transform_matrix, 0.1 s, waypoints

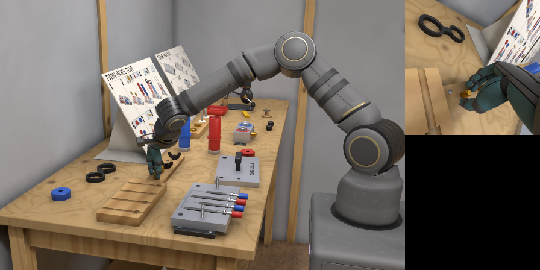R 583 -104 30, 0 0 -100, 57 -82 0, 22, tips 12 22 104, 20 57 105, 6 57 105. Base. Camera 218 947 476, 21 -93 -29, -97 -23 2
matrix: 0.822 0.569 -0.002 0.583 0.569 -0.822 -0.001 -0.104 -0.003 0.000 -1.000 0.030; gripper: 0.022; thumb: 0.012 0.022 0.104; index: 0.020 0.057 0.105; middle: 0.006 0.057 0.105
base: 0.000 0.000 0.000

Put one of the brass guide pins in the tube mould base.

matrix: 0.825 0.565 -0.005 0.583 0.565 -0.825 -0.002 -0.105 -0.006 -0.001 -1.000 0.031; gripper: 0.013; thumb: 0.012 0.027 0.104; index: 0.020 0.052 0.105; middle: 0.006 0.053 0.105
base: 0.000 0.001 0.000
